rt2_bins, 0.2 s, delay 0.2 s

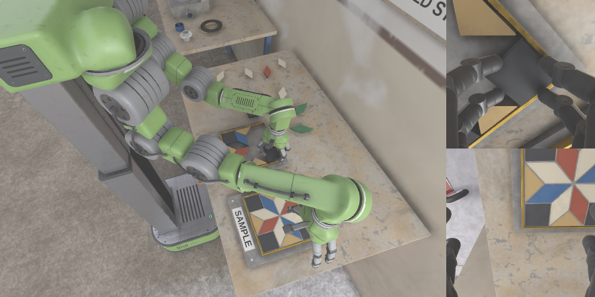R 401 -517 191, 0 0 -100, 0 100 0, 126, tips 18 -74 147, 18 74 147, -18 74 147, -18 -74 147. L 463 -170 44, 0 0 -100, 68 -73 0, 34, tips 19 24 146, 18 -25 147, -18 -25 146, -18 27 147. Base. Camera 176 -620 867, 11 54 -83, 96 -29 -6

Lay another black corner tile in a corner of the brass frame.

0 128 128 128 128 128 128 0 128 128 128 128 128 128 128 128 128 128 128 128 128 128 128 128 128 128 166 128 128 128 128 128 128 128 128 128 128 128 128 128 128 128
